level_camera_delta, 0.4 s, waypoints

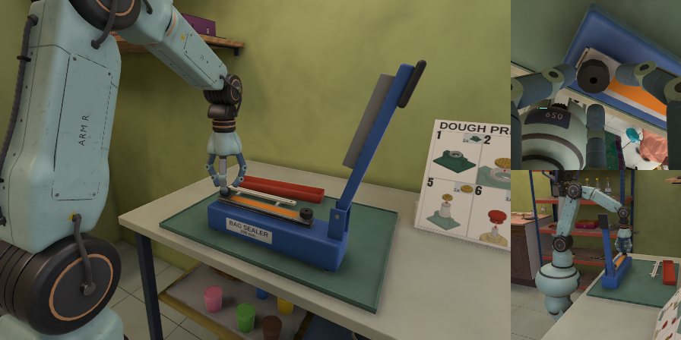R -78 284 700, 1 100 0, 86 0 -52, 40, tips 0 -28 146, 24 14 147, -24 14 146. Base. Camera 423, 0 33 95, 100 -1 0

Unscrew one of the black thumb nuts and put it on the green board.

R498516502500500501498t500502500i499499500m500500501 B500500500
